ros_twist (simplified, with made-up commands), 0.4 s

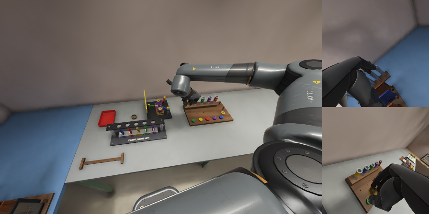R 514 -315 183, 9 -2 -100, 22 -97 4, 15, tips 16 30 123, 25 64 125, 6 59 124, -13 42 57. L 348 602 287, 0 0 -100, -23 -97 0, 96, tips 17 13 122, 29 -106 123, 6 -107 125, -18 -107 121. Base. Head -17 48. Camera 125 -24 653, 64 -20 -74, -30 -95 0

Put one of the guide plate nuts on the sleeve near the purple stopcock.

right_twist: {linear: {x: -0.064, y: 0.261, z: -0.007}, angular: {x: 0.01, y: 0.00, z: 0.60}}
right_gripper: {position: 0.001}
right_thumb: {thumb_x: 0.000, thumb_y: 0.000, thumb_z: 0.000}
right_index: {index_x: 0.000, index_y: 0.000, index_z: 0.000}
right_middle: {middle_x: 0.000, middle_y: 0.000, middle_z: 0.000}
right_ring: {ring_x: 0.000, ring_y: 0.003, ring_z: -0.002}
left_twist: {linear: {x: 0.000, y: 0.000, z: 0.000}, angular: {x: 0.00, y: 0.00, z: 0.00}}
left_gripper: {position: 0.096}
left_thumb: {thumb_x: 0.000, thumb_y: 0.000, thumb_z: 0.000}
left_index: {index_x: 0.000, index_y: 0.000, index_z: 0.000}
left_middle: {middle_x: 0.000, middle_y: 0.000, middle_z: 0.000}
left_ring: {ring_x: 0.000, ring_y: 0.000, ring_z: 0.000}
cmd_vel: {linear: {x: 0.000, y: 0.000}, angular: {z: 0.000}}
head: {pan: 0.00, tilt: 0.00}
